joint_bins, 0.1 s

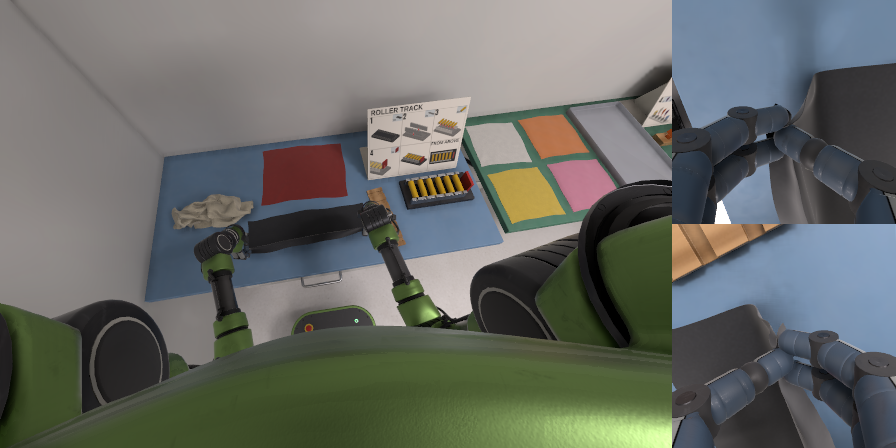R joints -10 -12 102 -17 -53 -153, 445 -182 885, 0 0 -100, -98 19 0, 0, tips 0 -3 140, 12 5 144, -12 6 144. L joints 14 -14 104 21 -54 146, 426 274 885, 0 0 -100, 97 -23 0, 0, tips 0 3 140, 12 -6 144, -12 -6 144. Torso joints 781. Base. Head -9 66. Camera 91 -9 1764, 40 -6 -91, -15 -99 0

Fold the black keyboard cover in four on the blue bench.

129 133 124 129 127 126 0 128 128 128 128 128 128 128 128 128 126 133 124 127 127 130 0 128 128 128 128 128 128 128 128 128 128 128 128 128 128 128
